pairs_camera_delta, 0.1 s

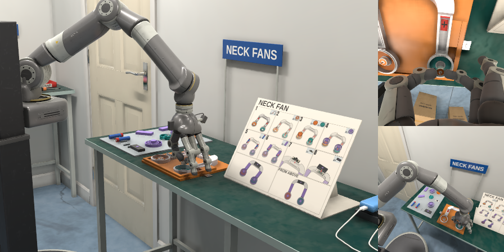R -17 122 1706, 0 97 24, 62 19 -76, 14, tips 0 -21 158, 30 94 176, 0 16 160, -30 94 176. Camera 1378, 1 -97 -24

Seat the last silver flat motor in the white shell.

position x=+0 y=+12 z=+4 rotation rx=+0.0 ry=+0.0 rz=-0.1 grip=-14 thumb thumb_x=+0 thumb_y=+10 thumb_z=-5 index index_x=+0 index_y=+0 index_z=+0 middle middle_x=+0 middle_y=-14 middle_z=-7 ring ring_x=+0 ring_y=+0 ring_z=+0
